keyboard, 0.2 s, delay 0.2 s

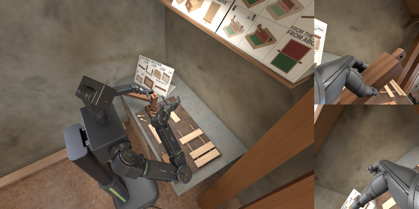R 38 768 669, -15 7 99, 96 26 13, 81, tips 13 -10 103, 18 89 104, 3 90 105, -11 90 102, -24 88 86. L -83 1053 905, 49 30 -82, -86 5 -50, 40, tips 12 -7 105, 17 -60 105, 3 -59 105, -10 -59 102, -23 -59 91. Base. Camera 1278, -4 78 62, 100 5 0

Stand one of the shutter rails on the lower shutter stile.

L> a15 f1 w11 k5 q1 l2 x15
